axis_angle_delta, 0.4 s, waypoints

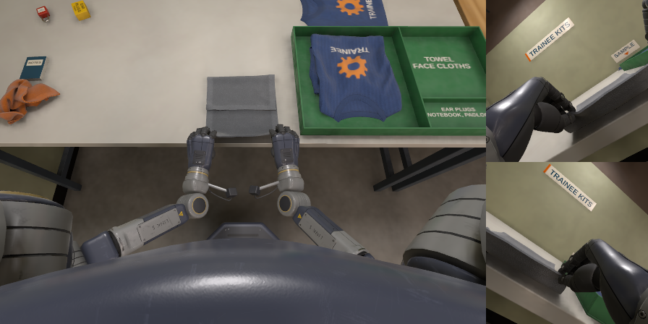R 446 -98 50, 80 8 -60, 59 6 80, 0, tips 16 39 126, 23 51 126, 3 50 125, -13 47 122, -28 49 110. L 440 96 50, 80 -9 -59, -58 6 -81, 0, tips 14 -39 125, 22 -51 126, 2 -48 126, -13 -47 122, -28 -49 109. Base. Head 0 69. Camera 88 0 719, 36 0 -93, 0 -100 0

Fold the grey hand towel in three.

right position: 2.2 -0.1 3.1; rotation: -0.09 1.00 -0.04 8.3; gripper: 0.1; thumb: 0.3 3.3 -1.5; index: -0.4 -1.8 -0.8; middle: 0.1 -0.7 -0.4; ring: 0.0 0.0 0.0; little: 0.0 0.0 0.0
left position: 2.2 0.1 3.2; rotation: 0.13 0.99 0.00 8.4; thumb: 0.4 -3.1 -1.5; index: -0.2 1.8 -0.8; middle: 0.3 0.9 -0.5; ring: 0.0 0.0 -0.1; little: 0.0 -0.1 0.0
base: 0.0 0.0 0.0
head: 0.1 -0.1
